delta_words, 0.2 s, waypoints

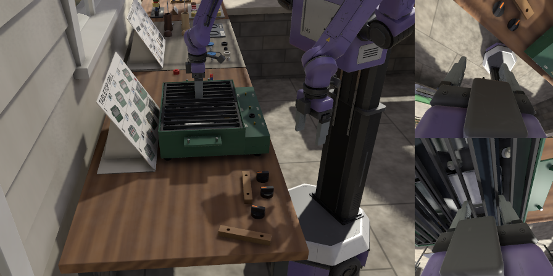R -47 686 1423, 0 100 0, -5 0 100, 65. L 279 617 992, 0 100 0, -48 0 88, 77. Base. Camera 814, -1 53 84, 100 2 0

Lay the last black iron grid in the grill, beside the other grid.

R up 2 tipaway 0 close 10 L right 0 tipaway 0 B500500500
